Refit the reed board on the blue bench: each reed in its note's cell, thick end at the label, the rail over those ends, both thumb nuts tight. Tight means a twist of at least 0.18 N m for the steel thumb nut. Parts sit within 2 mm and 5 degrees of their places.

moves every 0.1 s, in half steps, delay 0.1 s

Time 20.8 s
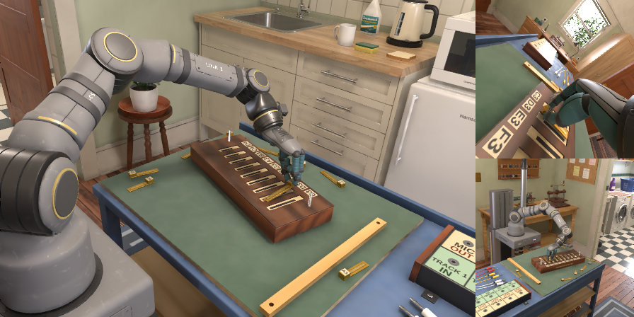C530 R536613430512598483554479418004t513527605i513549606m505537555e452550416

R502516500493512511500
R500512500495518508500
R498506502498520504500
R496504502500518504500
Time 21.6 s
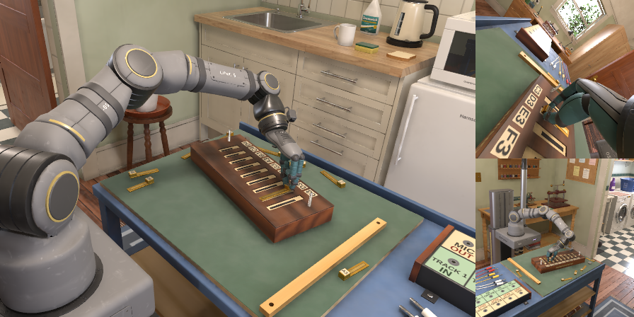C530 R536616431502598480544481412004t513527605i513549606m505537555e459556416

R505502494516494518500
R507502493522492520500t501506498i500494498m500500499
R505502494t500502499i500498499
R502500496511496509500t500499500i500501500m500500501
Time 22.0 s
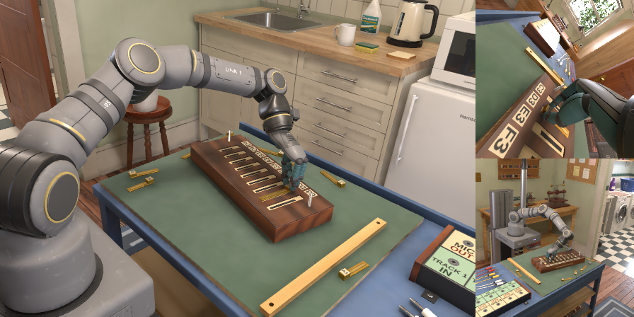C530 R536617430493599489549494413004t513526605i513549606m505537555e462552414

Rt500499500m500500501
Rt500498500i500502500
Rt500498500i500503500
Rt500495500i500507500m500500501
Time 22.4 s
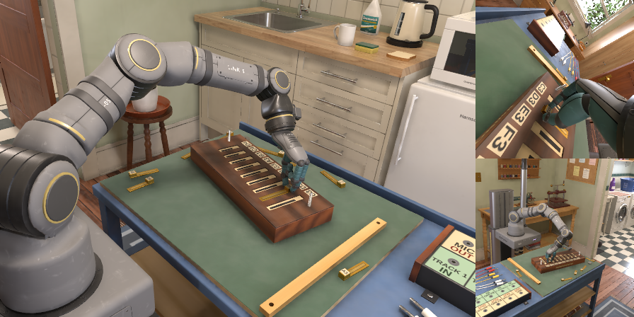C530 R536617430491599491549496413007t513524605i513551606m505537555e462551414

Rt500497500m500500502
Rt500499500i500504500m500501503
Ri499501499m500501503
Rt500501500m500501503
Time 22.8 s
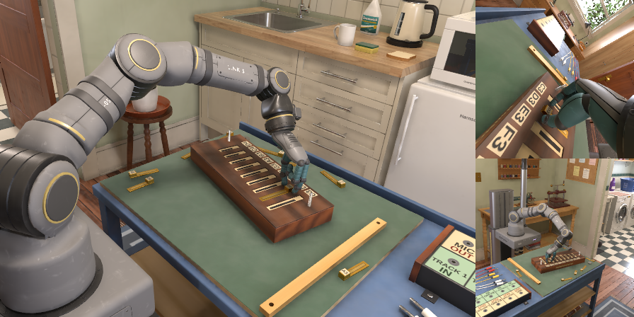C530 R536617430491599491549496413013t513522605i513557606m505538558e462551414

Rm500500502
hold
Ri500499500m500500501
Rm500500501
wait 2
R503482494t500502500i500499500m500499502
R505464487t500509498i501493498m500499500
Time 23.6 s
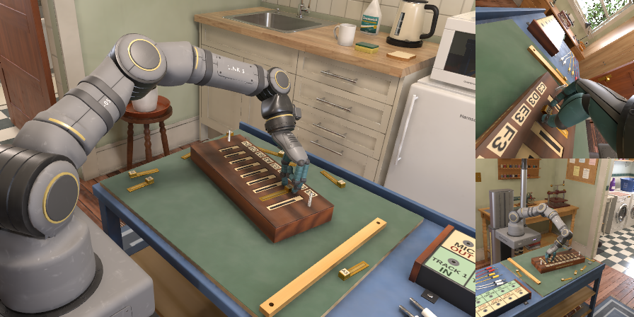C530 R536617430491599491549496413012t513523605i513556605m505537561e462551414

R514444461t500503499i500498499m500499501
R525440432500498502500t500509498i501492498m500500499
R537452399500496504500t500499500i500501501m500500501
R545470378500494504500t501505499i501496499m500500499
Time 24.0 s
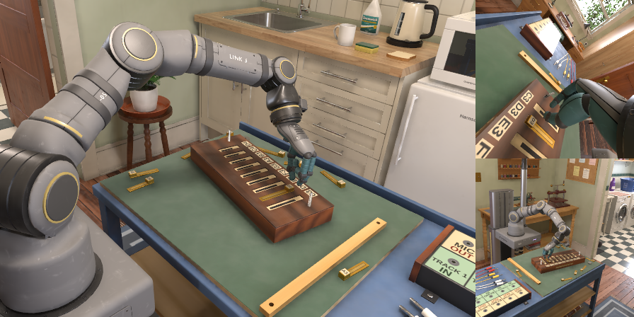C530 R538609424491599491550497413002t513529603i513550604m505537561e461546412

R548490366499494506500t499494501i499505501m500500501
R549508362499494506500i499504501
R549522362499494506500t499494501
R548534366
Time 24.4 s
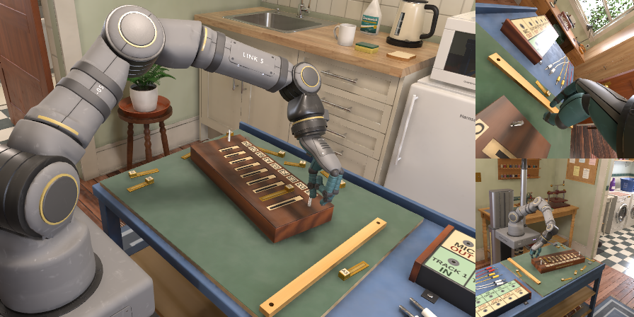C530 R546607402488599491553498415007t512526604i513554605m506537562e463539406

R545544376500496504500
R539552394500496502500
R528552423500496502500
R517546450
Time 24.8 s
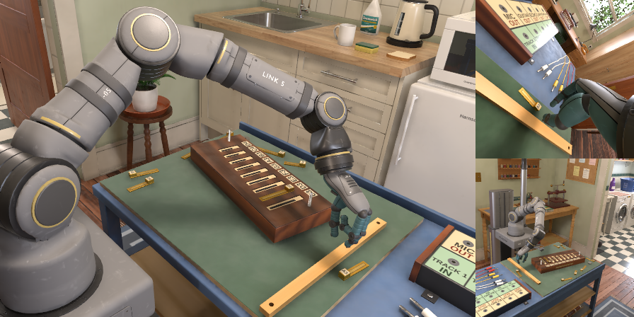C530 R553614383486599490555500416009t512524604i513554605m506537562e470538402

R509530475
hold
R502506496
hold
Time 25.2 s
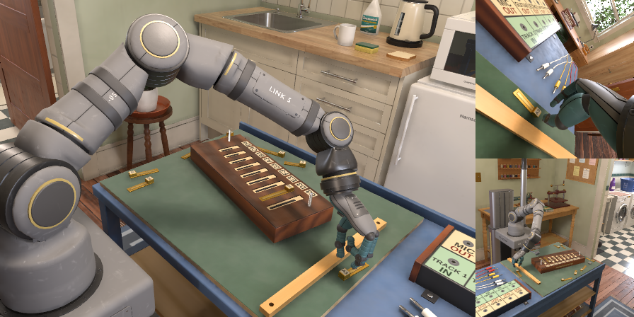C530 R555619378486598490555500417009t512524604i513554605m506537562e473540401

hold
hold
R502514502
R503528506502500502500
R503538506
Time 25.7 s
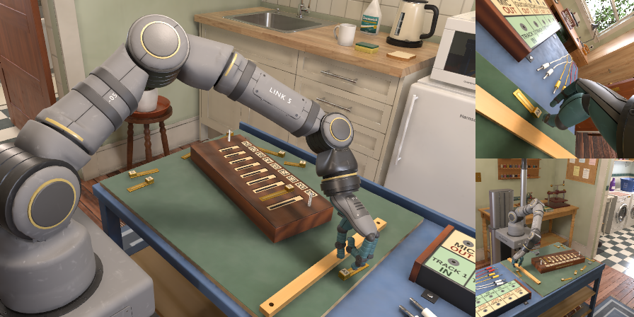C530 R555620378486598490555499417009t512524604i513554605m506537562e474541401

R502536504
R500530502
R498522500
R498514498
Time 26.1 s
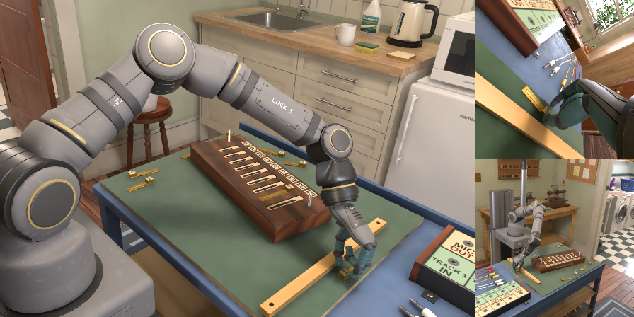C530 R555626379485598491556501417009t512524604i513554605m506537562e476544402

hold
hold
Rt500502500i500498500
Rt500504500i500496500
hold
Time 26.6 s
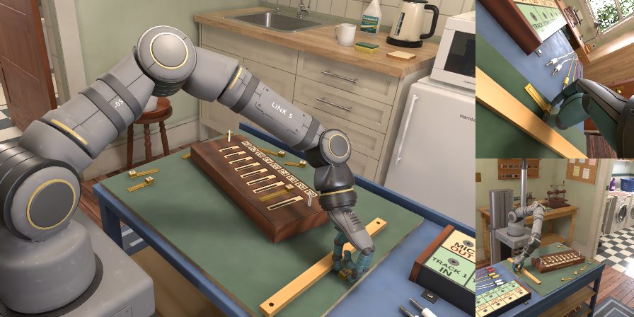C530 R555628379485598491555501417008t512525604i513554605m506537562e476545402

Rt500504500i500496500
Rt501500500i500498500
Rt501503499i501496499m500500499
Rt501506498i501494498m500500497
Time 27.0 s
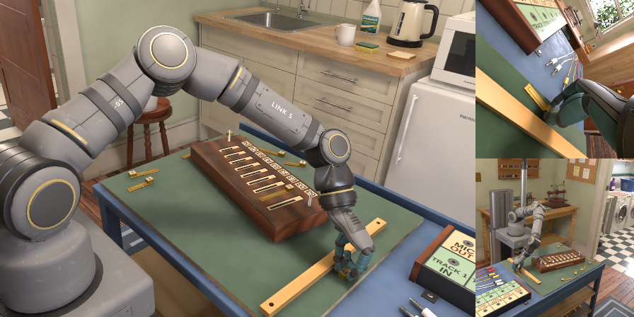C530 R555628379485598491555501417005t512527604i513551606m506537562e476545402

hold
Rt500507498i501494498m500500497
Rm500500497
hold
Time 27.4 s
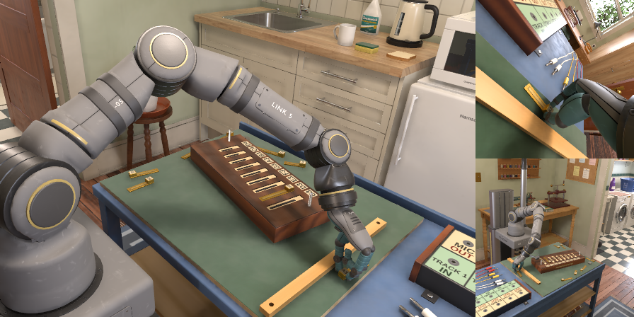C530 R555628379485598491555501417004t513528604i513550605m506537559e476545402

Rm500500497
hold
R500488500500498500500
R500468504500496500500m500501498
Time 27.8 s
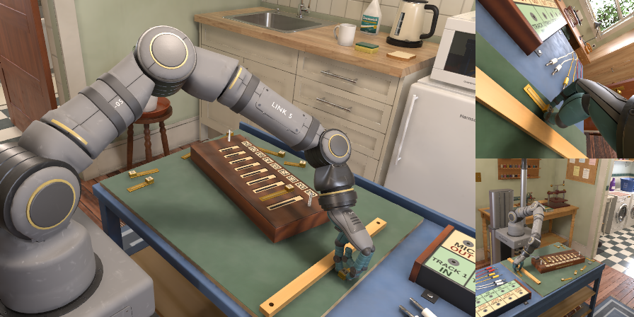C530 R555628379485598491555501417004t512528604i513550605m506537556e476544402

R495442513500484498500
R487418531498468498500
R476410552496446498500
R469416569496428498500
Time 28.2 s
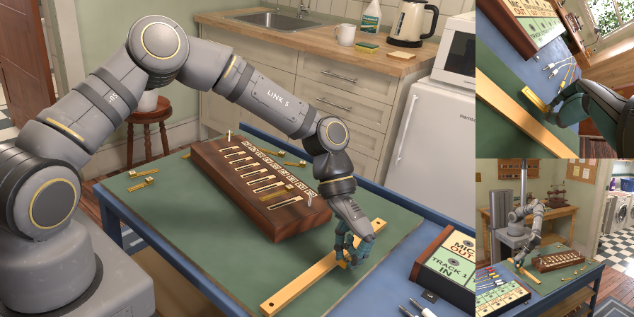C530 R554618382487599489564500423004t512528604i513550605m506538554e469536401

R461432580496414496500
R459446586496406496500
R456460588497402494500
R456470590499402494500
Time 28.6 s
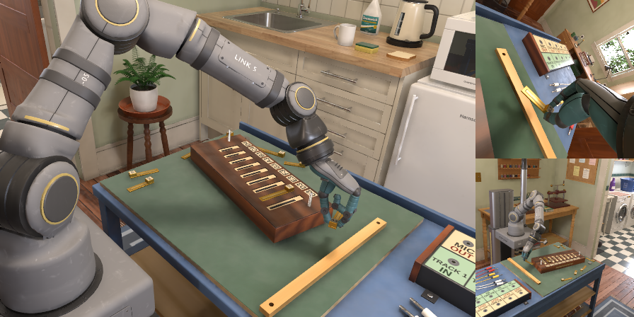C530 R548607395497598482592496462004t512528604i513550605m506538554e455524396

R456478590499402494500
R456484590501400494500
R456490590501400494500
R456496588503400494500
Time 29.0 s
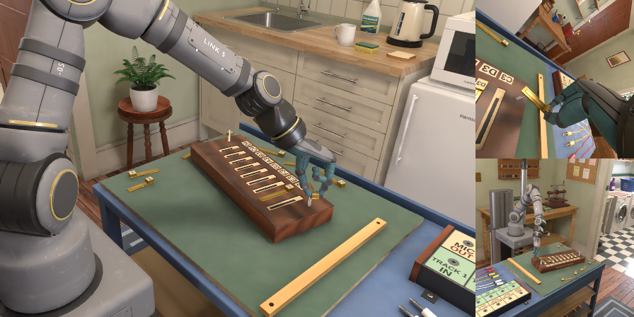C530 R541603409510598483598493517004t512528604i513550605m506538554e449516386

R461496580505410494500
R471496563505426494500t502506499
R479496550505444494500
R482498540502454496500
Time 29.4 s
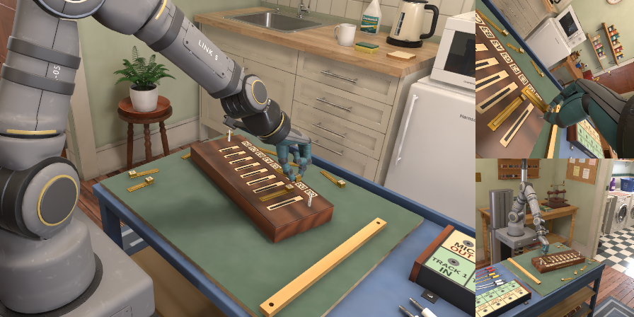C530 R536603422519598492578489561004t513528604i513550605m506538554e454513374

R482502538502456498500
R482504540504454498500
R481504542504452498500
R481502546506450499500
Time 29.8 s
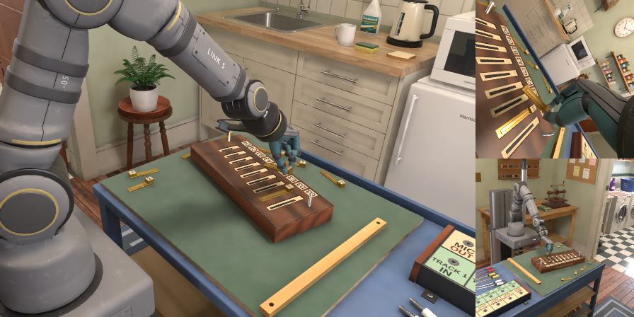C530 R533604428522597497562488577004t513528604i513550605m506538554e460513368

R481502548506448501500
R476506560506434501500e604564414
R470508573508418499500
R465514583510406499500
